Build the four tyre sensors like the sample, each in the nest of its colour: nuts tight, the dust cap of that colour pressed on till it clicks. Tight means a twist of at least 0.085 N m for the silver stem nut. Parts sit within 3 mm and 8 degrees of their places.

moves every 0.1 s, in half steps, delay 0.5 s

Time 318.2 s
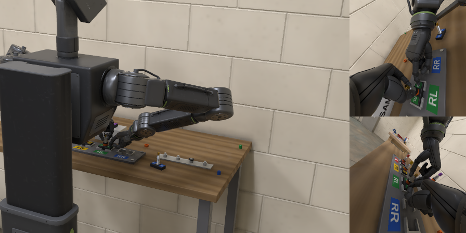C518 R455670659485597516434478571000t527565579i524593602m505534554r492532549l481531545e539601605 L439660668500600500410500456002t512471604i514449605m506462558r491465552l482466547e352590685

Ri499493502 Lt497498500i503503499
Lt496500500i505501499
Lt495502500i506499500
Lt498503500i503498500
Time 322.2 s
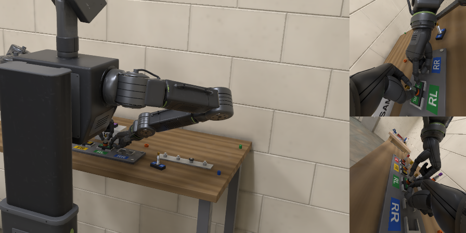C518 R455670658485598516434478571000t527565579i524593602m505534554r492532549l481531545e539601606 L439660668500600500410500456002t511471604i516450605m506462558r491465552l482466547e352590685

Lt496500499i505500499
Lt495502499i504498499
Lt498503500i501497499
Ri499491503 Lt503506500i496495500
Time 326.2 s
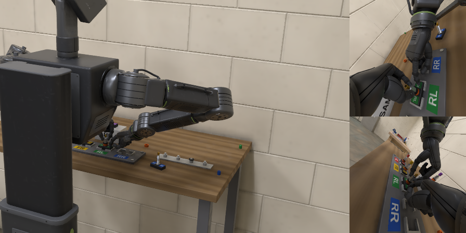C518 R455670659485598516434478572000t527565579i524592602m505534554r492532549l481531545e539601606 L439660668500600500410500456002t510470604i517450605m506462558r491465552l482466547e352590685

Lt495502499i504498499
Ri498490504 Lt499504500i501496500
Lt505506500i495494500
Lt510506500i490495500
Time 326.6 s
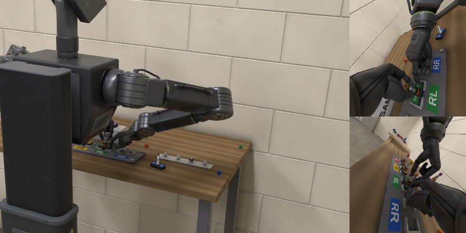C518 R455670659485598516434478572000t527565579i524592602m505534554r492532549l481531545e539601606 L439660668500600500410500456000t507469604i520452606m506462558r491465552l482466547e352590685

Lt511504500i489497500
Ri499490503 Lt508499499i494502499
Lt504491498i499509498
Lt501485496i502515496
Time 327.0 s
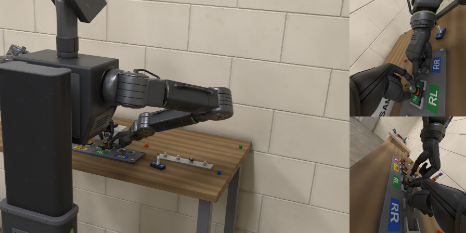C518 R455670659485598516434478572000t527565579i524592602m505534554r492532549l481531545e539601605 L439660668500600500410500456003t503471604i524449605m506462558r491465552l482466547e352590685

Lt497486497i502516496
Ri499490502
Lt497487496
Ri499491502 Li503515495
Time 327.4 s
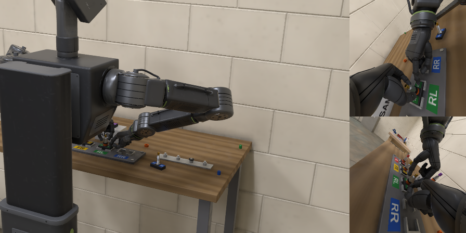C518 R455670659484597516434478571000t527565579i524592602m505534554r492532549l481531545e539601605 L439660668500600500410500456008t515475604i513446605m506462558r491465552l482466547e352590685

Lt499486495i504515494
hold
Lt501485496
Lt502485496i499515494
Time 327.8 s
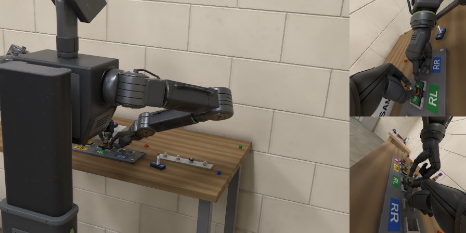C518 R455670659484597516434478571000t527565579i524592602m505534554r492532549l481531545e539601605 L439660668500600500410500456002t513471604i513449605m506462558r491465552l482466547e352590685

Lt503485497i499515495
Lt498498500i503502500
Lt496500500i503500500
Lt496503500i504497500
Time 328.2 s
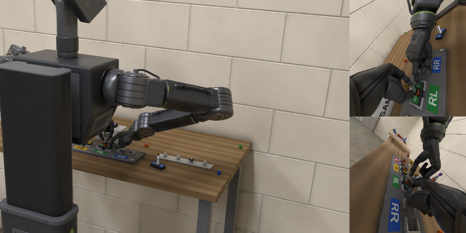C518 R455670659485597516434478572000t527565579i524592602m505534554r492532549l481531545e539601606 L439660668500600500410500456001t509470604i519451605m506462558r491465552l482466547e352590685

Lt498503500i502497500
Lt503505500i498495500
Lt508506500i492495500
Lt511505500i489496500
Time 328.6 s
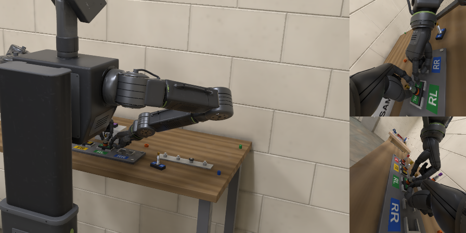C518 R455670659485598516434478572000t527565579i524592602m505534554r492532549l481531545e539601606 L439660668500600500410500456000t506468604i522453605m506462558r491465552l482466547e352590685

Lt509501500i491500500
Lt505494499i496506499
Ri500491503 Lt502487497i500513497
Lt500484496i502516495
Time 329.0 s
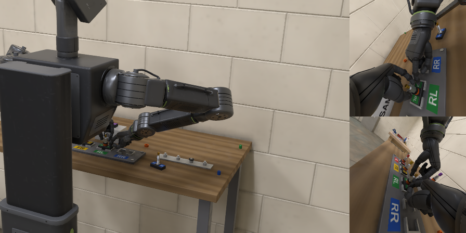C518 R455670659485597516434478572000t527565579i524592602m505534554r492532549l481531545e539601605 L439660668500600500410500456003t504471604i524449605m506462558r491465552l482466547e352590685

Lt497487496
Ri499491503 Li503515495
hold
Lt498486496
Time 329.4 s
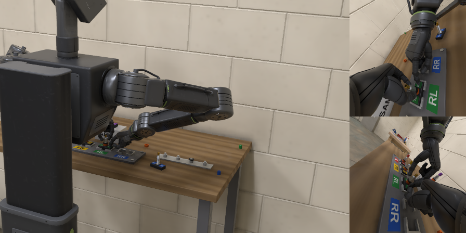C518 R455670659485598516434478572000t527565579i524592602m505534554r492532549l481531545e539601605 L439660668500600500410500456005t515472604i513448605m506462558r491465552l482466547e352590685

Li503515494
Lt500485495
Lt501485496
Lt503485496i500515495
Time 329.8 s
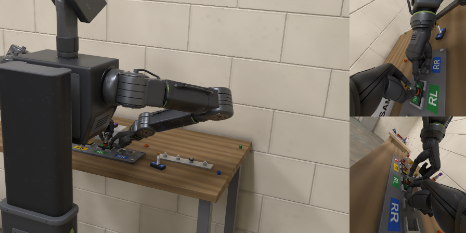C518 R455670659485598516434478572000t527565579i525592602m505534554r492532549l481531545e539601605 L439660668500600500410500456002t513471604i514449605m506462558r491465552l482466547e352590685

hold
Ri499491503 Lt497499500i503501500
Lt495502500i503498500
Lt496503500i502497500
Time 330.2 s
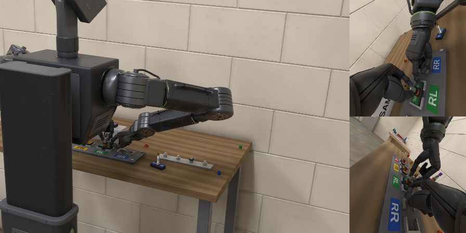C518 R455670659485598516434478572000t527565579i524592602m505534554r492532549l481531545e539601605 L439660668500600500410500456001t509470604i518450605m506462558r491465552l482466547e352590685

Lt500505500i499496500
Lt506506500i494494500
Lt511506500i490495500
Lt511504500i490497500
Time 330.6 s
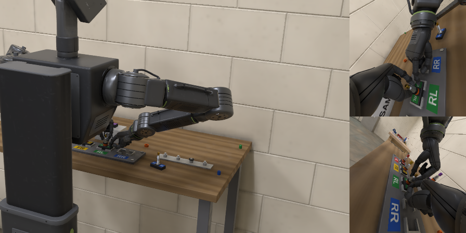C518 R455670659485597516434478572000t527565579i524592602m505534554r492532549l481531545e539601605 L439660668500600500410500456000t505468604i523452605m506462558r491465552l482466547e352590685

Lt507498499i494503499
Ri498491503 Lt503490498i499510498
Lt501484496i502516496
Lt498486497i503515496
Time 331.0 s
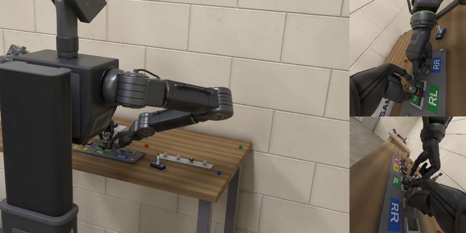C518 R455670659485597516434478572000t527565579i524592602m505534554r492532549l481531545e539601605 L439660668500600500410500456006t506473604i521447605m506462558r491465552l482466547e352590685

Ri499491503 L499500498
Lt497487496i503515495
Li502515494
Lt499486495i502515494
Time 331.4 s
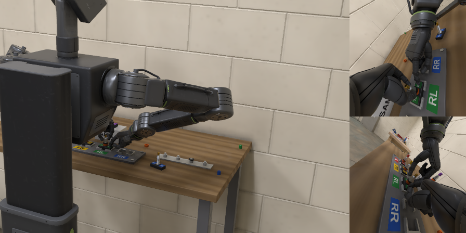C518 R455670659485597516434478572000t527565579i524592602m505534554r492532549l481531545e539601605 L439660668500600500410500456003t515471603i513448605m506462558r491465552l482466547e352590685

Ri499492502 Lt500485496
hold
Ri499491502 Lt502485496i500515494
Lt503485496i500515495
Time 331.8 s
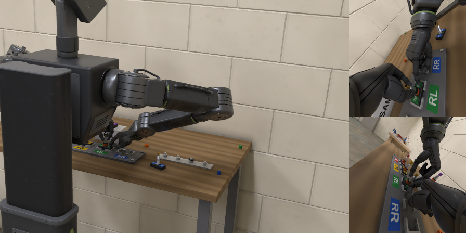C518 R455670659485597516434478571000t527565579i524592602m505534554r492532549l481531545e539601605 L439660668500600500410500456002t512470604i515449606m506462558r491465552l482466547e352590685

Ri499491503 Lt497498500i504503500
Lt495501500i505501500
Ri499491503 Lt495502499i505499499
Lt498503499i501497499
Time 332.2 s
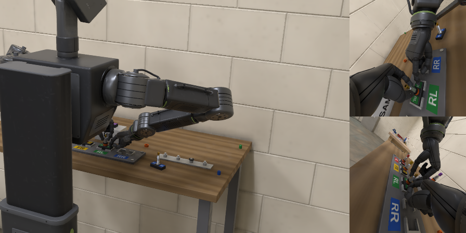C518 R455670659485597516434478572000t527565579i524592602m505534554r492532549l481531545e539601605 L439660668500600500410500456001t509470604i518450605m506462558r491465552l482466547e352590685

Lt504506500i496495500
Lt509506500i491494500
Lt512505500i490496500
Lt509500500i493501500
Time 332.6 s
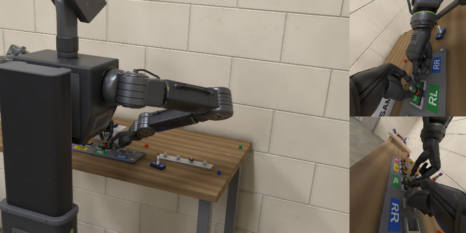C518 R455670659485598516434478572000t527565579i524592602m505534554r492532549l481531545e539601606 L439660668500600500410500456000t505469605i522451606m506462558r491465552l482466547e352590685

Lt504493499i497508499
Lt501486497i501514497
Lt500484496i502516495
Ri499491503 Lt497487496
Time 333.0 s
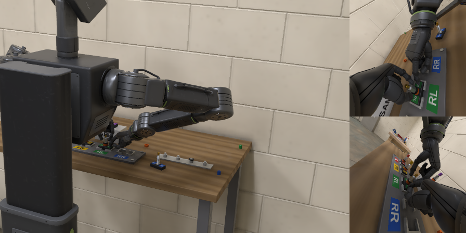C518 R455670659485598516434478572000t527565579i524592602m505534554r492532549l481531545e539601605 L439660668500600500410500456007t507474604i520447605m506462558r491465552l482466547e352590685

Li503515495
Lt497487496
Lt498486496
Li502515494
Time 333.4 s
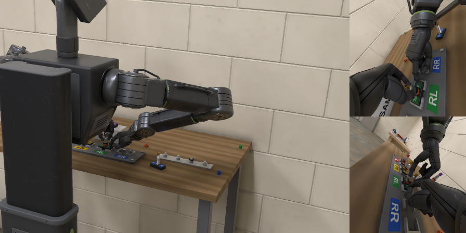C518 R455670659485598516434478572000t527565579i524592602m505534554r492532549l481531545e539601605 L439660668500600500410500456003t515471604i513448605m506462558r491465552l482466547e352590685

Lt501485496
Lt502485496i501515494
Lt503485496i499515495
hold
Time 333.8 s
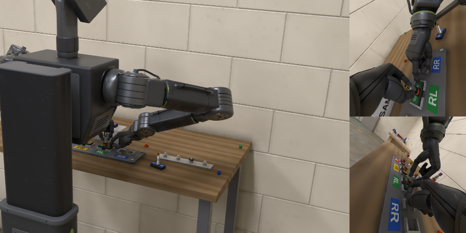C518 R455670659485598516434478572000t527565579i524593602m505534554r492532549l481531545e539601605 L439660668500600500410500456002t511471604i516449606m506462558r491465552l482466547e352590685

Lt497500500i503501500
Lt495503500i505499499
Lt496503500i504498499
Lt501505500i499496500
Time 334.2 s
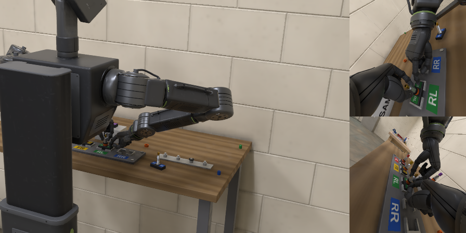C518 R455670659485598516434478572000t527565579i524592602m505534554r492532549l481531545e539601605 L439660668500600500410500456000t508469604i519451605m506462558r491465552l482466547e352590685

Lt507506500i493494500
Lt512505500i490495500
Lt510502500i491499500
Lt506496499i496505499
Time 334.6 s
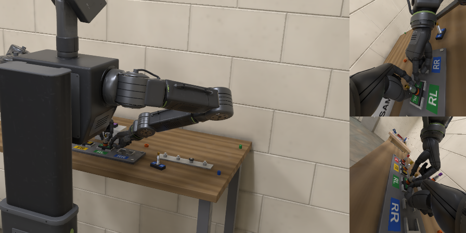C518 R455670659485598516434478572000t527565579i524592602m505534554r492532549l481531545e539601605 L439660668500600500410500456000t504470604i524451605m506462558r491465552l482466547e352590685

Lt502488497i500512497
Lt501484496i502516496
Lt497487496i502515495
Li502515495
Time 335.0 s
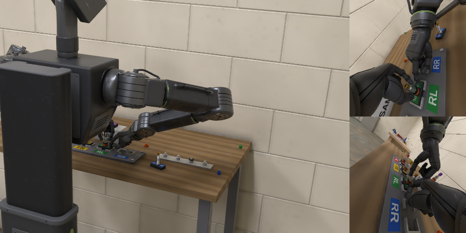C518 R455670659485597516434478572000t527565579i524592602m505534554r492532549l481531545e539601605 L439660668500600500410500456008t509475604i518446605m506462558r491465552l482466547e352590685

Lt498487496i503515495
Lt499486496
hold
Lt500485495i501515494
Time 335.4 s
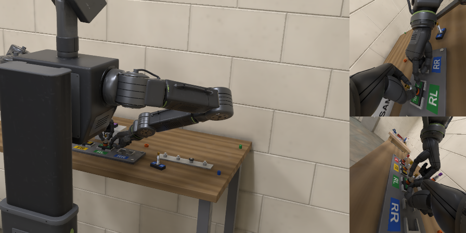C518 R455670659485597516434478572000t527565579i524592602m505534554r492532549l481531545e539601605 L439660668500600500410500456003t515471604i514449605m506462558r491465552l482466547e352590685

Lt501485496i501515494
Lt502485496
Ri499490503 Li500515495
Lt498499500i503502500
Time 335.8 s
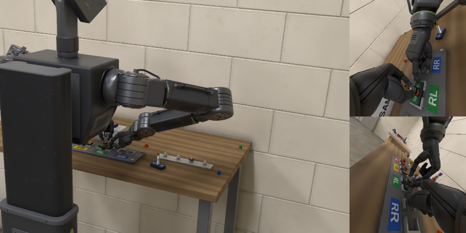C518 R455670659485598516434478572000t527565579i524592602m505534554r492532549l481531545e539601605 L439660668500600500410500456002t511470604i516449605m506462558r491465552l482466547e352590685

Lt496502500i504499500
Lt496503500i504498500
Lt499504500i500496500
Lt505506500i495495500
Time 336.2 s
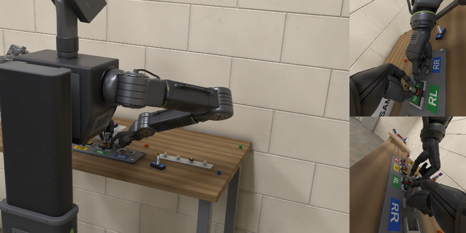C518 R455670659485598516434478572000t527565579i524592602m505534554r492532549l481531545e539601605 L439660668500600500410500456000t507468604i520451605m506462558r491465552l482466547e352590685

Lt510506500i490495500
Lt511504500i490497500
Lt507499499i493502499
Ri499491503 Lt503491498i498509498
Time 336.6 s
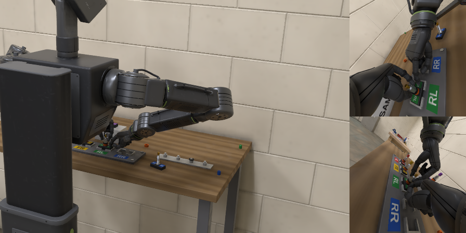C518 R455670659485597516434478572000t527565579i524592602m505534554r492532549l481531545e539601605 L439660668500600500410500456000t504469604i524451605m506462558r491465552l482466547e352590685

Lt501485497i501515496
Lt498486497i503516496
Li503515495
Lt498487496
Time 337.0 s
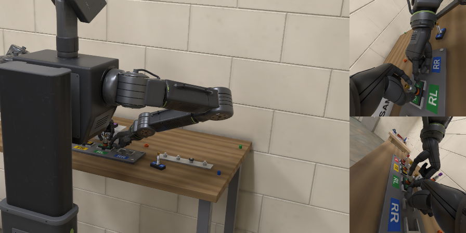C518 R455670659485597516434478572000t527565579i524592602m505534554r492532549l481531545e539601605 L439660668500600500410500456009t513476604i515445605m506462558r491465552l482466547e352590685

hold
Lt499486495i502515494
hold
Lt500485496i502515495
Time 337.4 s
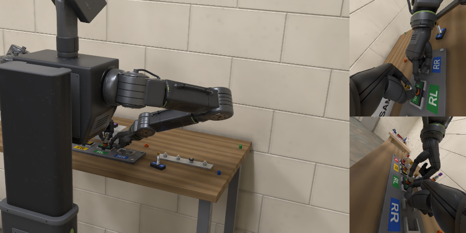C518 R455670659485597516434478572000t527565579i524592602m505534554r492532549l481531545e539601605 L439660668500600500410500456003t514471604i514449605m506462558r491465552l482466547e352590685

Lt502485496i502515495
hold
Lt497498500i503503499
Lt497501500i503500499
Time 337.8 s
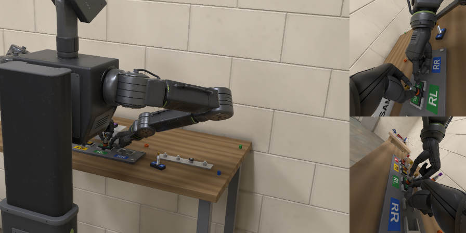C518 R455670659485597516434478572000t527565579i524592602m505534554r492532549l481531545e539601605 L439660668500600500410500456002t511471604i515449605m506462558r491465552l482466547e352590685

Lt496503500i504498499
Lt498503500i502497500
Ri499491502 Lt502505500i497495500
Lt508506500i492495500
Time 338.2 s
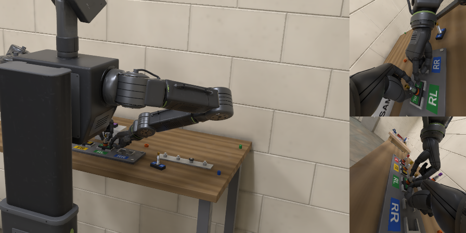C518 R455670659485597516434478572000t527565579i524592602m505534554r492532549l481531545e539601605 L439660668500600500410500456000t507468604i521452605m506462558r491465552l482466547e352590685

Lt511505500i489496500
Lt509501500i492499500
Ri499490503 Lt505494499i496506499
Lt502487497i500513497
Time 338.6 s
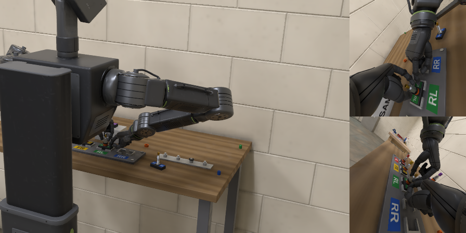C518 R455670659485597516434478572000t527565579i524592602m505534554r492532549l481531545e539601605 L439660668500600500410500456002t503471604i525450605m506462558r491465552l482466547e352590685

Lt501484496i502516496
Lt497487497
Lt497488496i503515495
Lt497487496
